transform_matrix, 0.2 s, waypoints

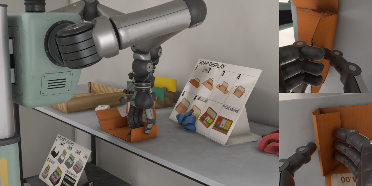R 421 -69 43, 0 0 -100, 2 100 0, 30, tips 0 -25 145, 23 23 147, 0 23 147, -23 23 146. L 493 54 96, -35 0 -94, 94 0 -35, 0, tips 0 0 145, 23 -11 108, 0 -11 108, -23 -11 108. Base. Camera -469 -1183 453, 61 77 -19, 79 -62 0
right matrix: -1.000 0.019 -0.003 0.421 0.019 1.000 0.000 -0.069 0.003 0.000 -1.000 0.043; gripper: 0.030; thumb: 0.000 -0.025 0.145; index: 0.023 0.023 0.147; middle: 0.000 0.023 0.147; ring: -0.023 0.023 0.146
left matrix: -0.003 0.938 -0.346 0.493 1.000 0.004 0.001 0.054 0.002 -0.346 -0.938 0.096; gripper: 0.000; thumb: 0.000 0.000 0.145; index: 0.023 -0.011 0.108; middle: 0.000 -0.011 0.108; ring: -0.023 -0.011 0.108
base: 0.000 0.000 0.000

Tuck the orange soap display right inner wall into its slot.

right matrix: -1.000 0.019 -0.004 0.421 0.019 1.000 0.000 -0.070 0.004 0.000 -1.000 0.040; gripper: 0.026; thumb: 0.000 -0.021 0.145
left matrix: -0.002 0.939 -0.345 0.493 1.000 0.004 0.005 0.055 0.006 -0.345 -0.939 0.091; thumb: 0.000 -0.003 0.144; index: 0.023 -0.011 0.109; middle: 0.000 -0.010 0.109; ring: -0.023 -0.011 0.109
